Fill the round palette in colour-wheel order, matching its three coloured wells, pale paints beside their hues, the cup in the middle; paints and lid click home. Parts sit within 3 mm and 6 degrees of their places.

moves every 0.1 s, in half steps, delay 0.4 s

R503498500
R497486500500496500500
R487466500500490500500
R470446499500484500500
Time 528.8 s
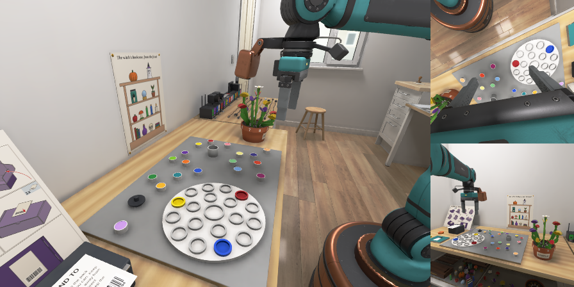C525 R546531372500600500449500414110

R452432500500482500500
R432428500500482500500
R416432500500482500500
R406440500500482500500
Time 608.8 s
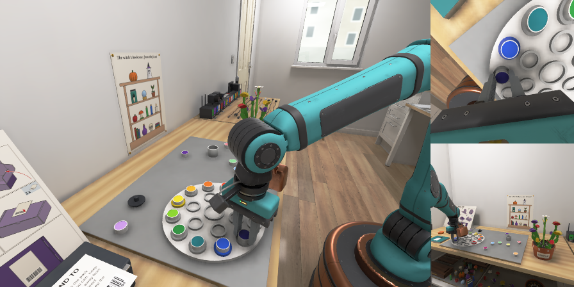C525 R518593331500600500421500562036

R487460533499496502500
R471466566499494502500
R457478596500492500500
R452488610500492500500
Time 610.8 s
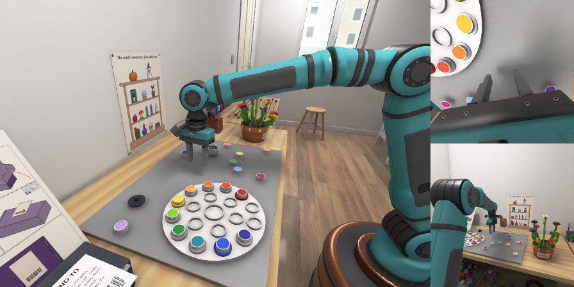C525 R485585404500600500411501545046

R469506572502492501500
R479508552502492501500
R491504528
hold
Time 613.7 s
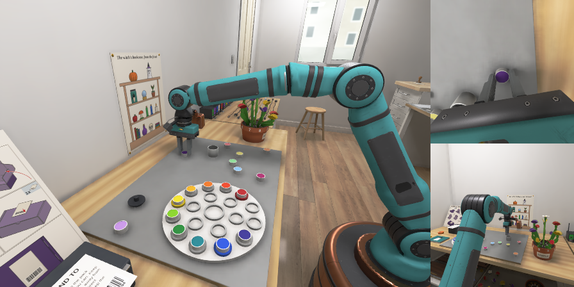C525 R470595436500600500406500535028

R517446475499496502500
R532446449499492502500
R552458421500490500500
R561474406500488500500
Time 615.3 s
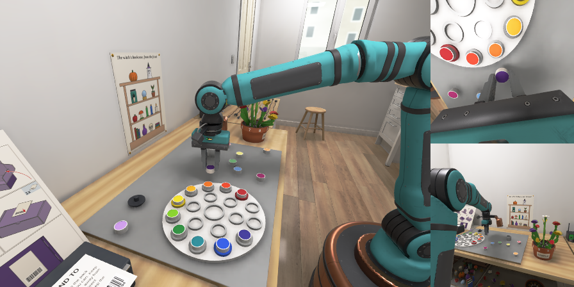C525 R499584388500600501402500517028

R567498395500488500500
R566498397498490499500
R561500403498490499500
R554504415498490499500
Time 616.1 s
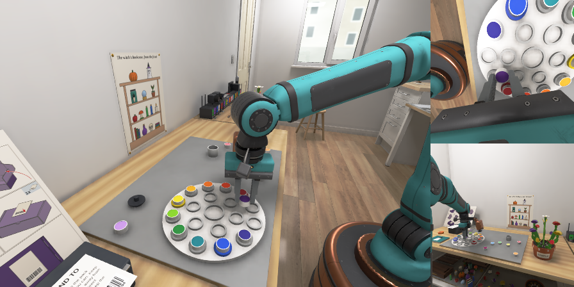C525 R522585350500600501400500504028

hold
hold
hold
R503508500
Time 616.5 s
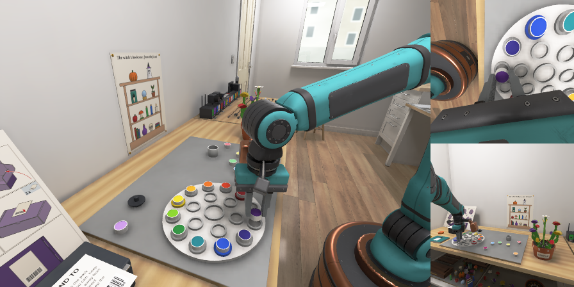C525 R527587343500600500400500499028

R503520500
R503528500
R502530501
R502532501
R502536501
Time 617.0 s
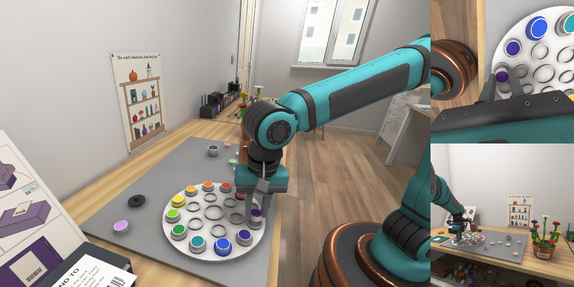C525 R527587343500600500400500498028

R503532500
R503530500
R503514500
R503502500
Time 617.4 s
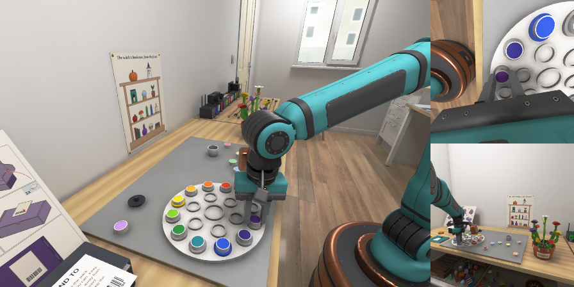C525 R526592342500600500400500498028

R503498500
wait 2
R503498500500500500518
R503496500
hold
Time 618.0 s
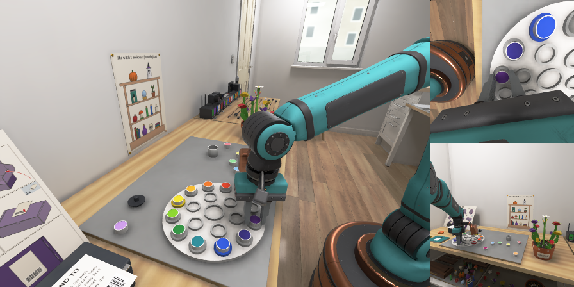C525 R526593342500600500400500498028

R503490502
R503476502
R505462507
R512458533500494500500
R521466567500486500500
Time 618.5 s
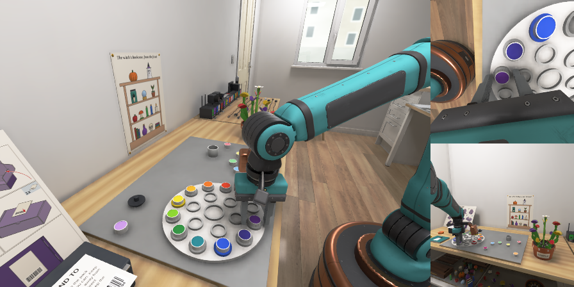C525 R526593342500600500400500498046

R530478597500482500500
R535488611500480500500
R535494617500480500500
R536496620502480501500
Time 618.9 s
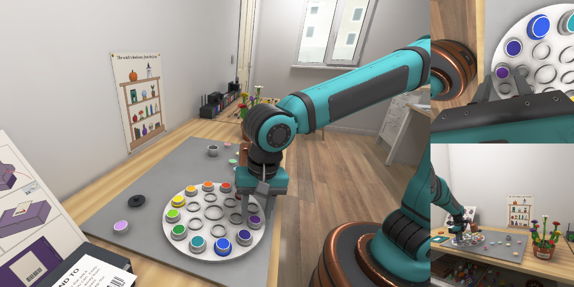C525 R527588344500600500400500497046

R536498620502480501500
R537498618503480500500
R536502610501480498500
R530502597503480500500
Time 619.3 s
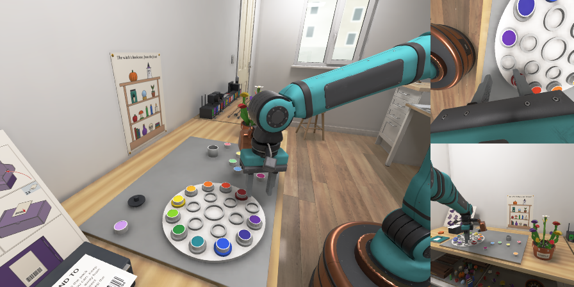C525 R532585363500600499401500486046

R525506575502480501500
R518508552502482501500
R511506529500488500500
hold
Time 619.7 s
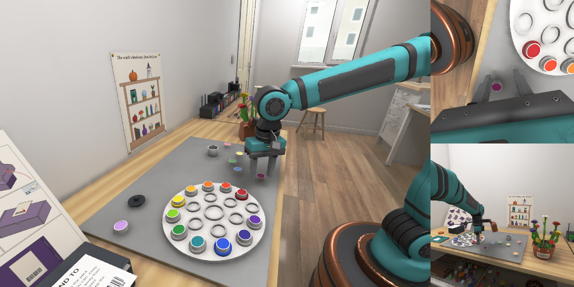C525 R538585383500600499404500473046

hold
hold
R501520498
R500540500
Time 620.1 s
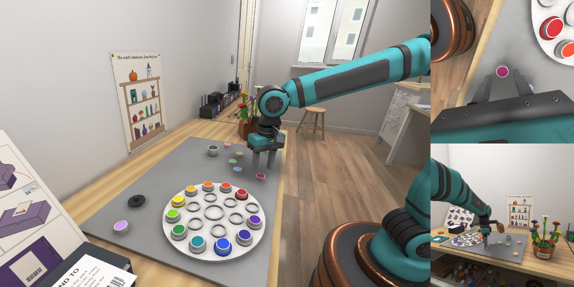C525 R542587394500600499407500463046

R500546500
R500532500
hold
R503504500
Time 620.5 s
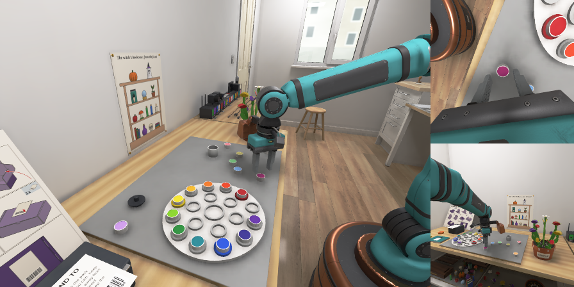C525 R542589395500600500407500462046

hold
hold
R502498501500500500460
R502498501500500500460
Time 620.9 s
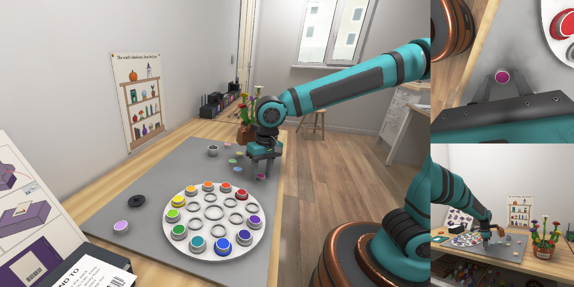C525 R541595395500600500407500462046

R502498501500500500466
hold
R503486500
R503468500
R497452485502496501500
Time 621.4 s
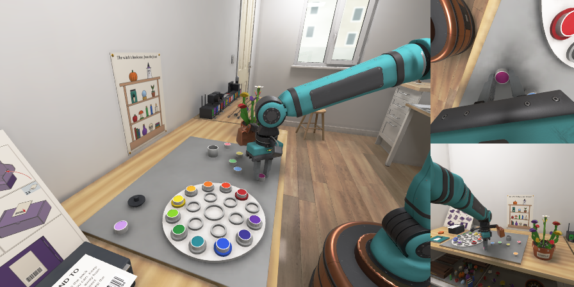C525 R541595395500600500407500462028

R488446460502488501500
R476452430500480500500
R467468406500476500500
R463482392498476499500
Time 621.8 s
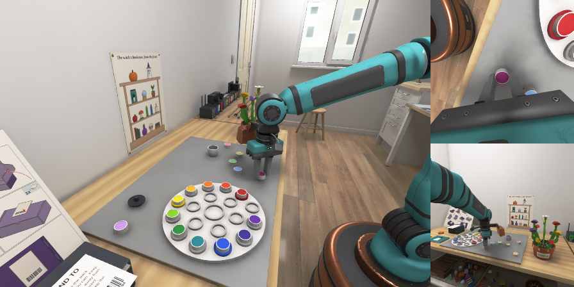C525 R541592395500600500407500462028

R462494386500476500500
R463498392497476500500
R467504400497476500500
R473508418497476500500
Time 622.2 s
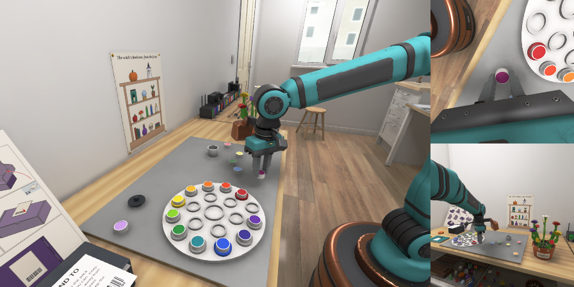C525 R537585382500600501413501451028

R481512440499476502500
R490510464499482502500
R497504485499490502500
hold
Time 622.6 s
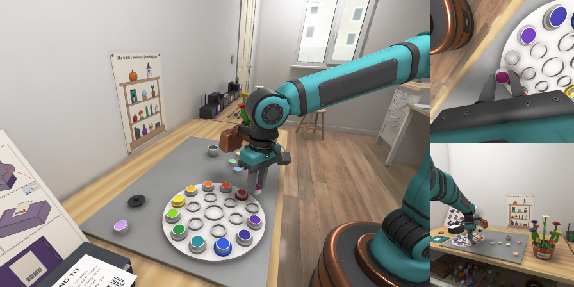C525 R530585363501600500421501439028

hold
R502498501
hold
hold
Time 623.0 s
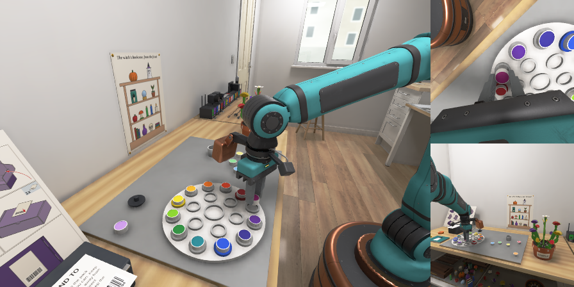C525 R528587356500600500428500431028

R503510500
R501522498
R501528498
R502528501
R502532501
R503536500
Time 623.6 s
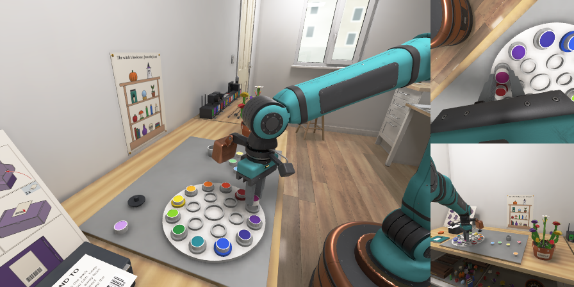C525 R528588356500600500428500431028

R503532500
R503530500
R503514500
R503502500
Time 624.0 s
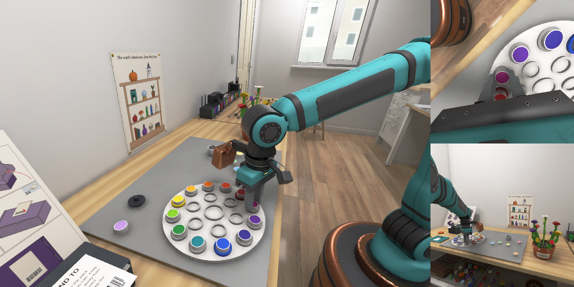C525 R527592356500600500428500431028

R503498500
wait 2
R503498500500500500518
R503496500
hold
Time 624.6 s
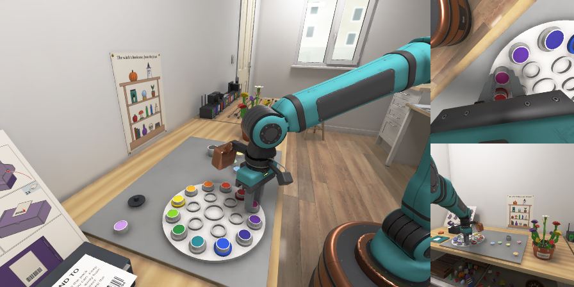C525 R527593356499600500428500431028

R502490501
R502476501
R502462507
R499458537500496500500
R494466572500492500500
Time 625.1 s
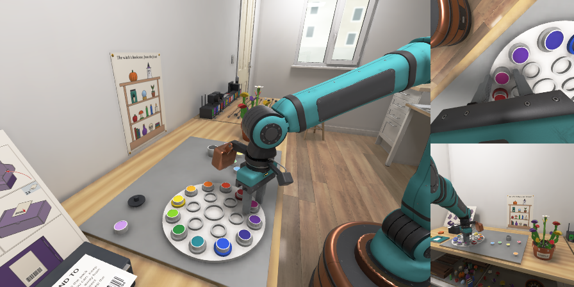C525 R528593356499600500428500431046

R490478604500488500500
R490486619500488500500
R490492627500488500500
R488496628500488500500
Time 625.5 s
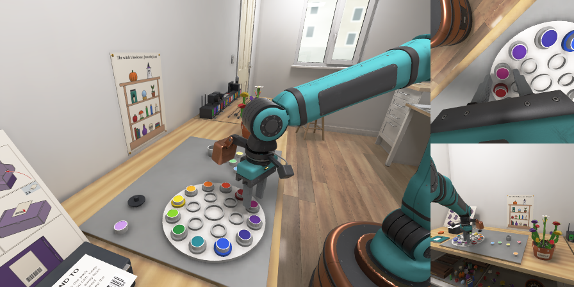C525 R527588358500600500428500431046

R488498628500488500500
R487498630503488500500
R487498630503488500500
R487498630503488500500
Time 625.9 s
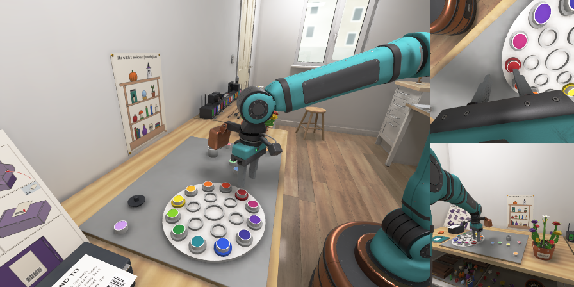C525 R525585378500600500433500426046

R488498628500488500500
R488498628502488501500
R488498628502488501500
R488496628502488501500
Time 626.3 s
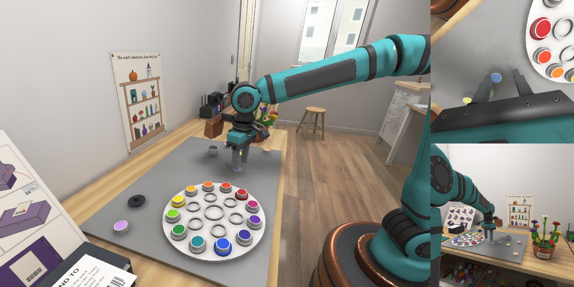C525 R522585401500600500439500421046

R488498628500488500500
R488498625500488500500
R490500617502488501500
R491502605502488501500
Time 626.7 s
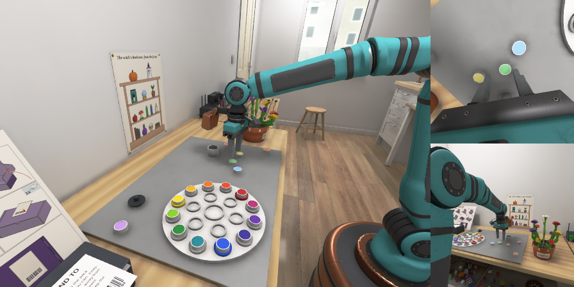C525 R520585424500600500445500416046

R493506581503488500500
R497510556501490498500
R498506529501492498500
hold
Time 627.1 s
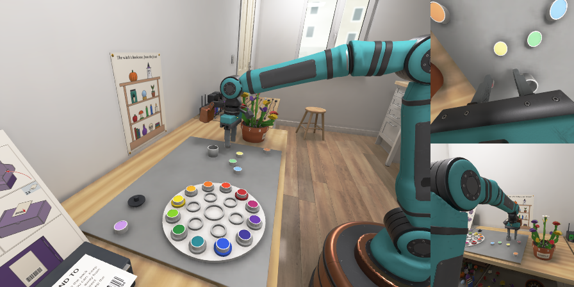C525 R517585447500600499452499412046

hold
hold
hold
hold
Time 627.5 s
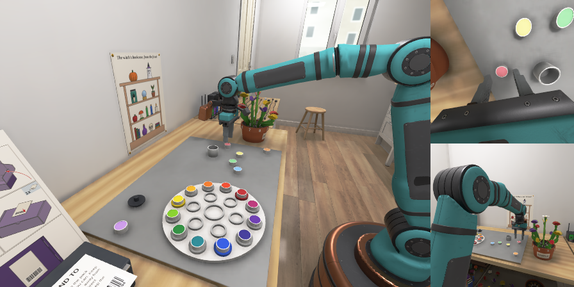C525 R516587459501600500458500409046

R501498498
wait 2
R501520498
R501540498
R501546498
R501532498500500503500
R501514498
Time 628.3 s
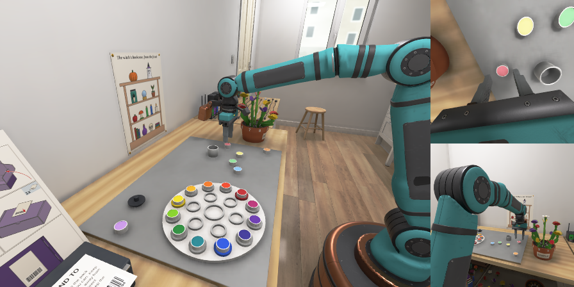C525 R516587459501600500458500409046

hold
hold
hold
hold
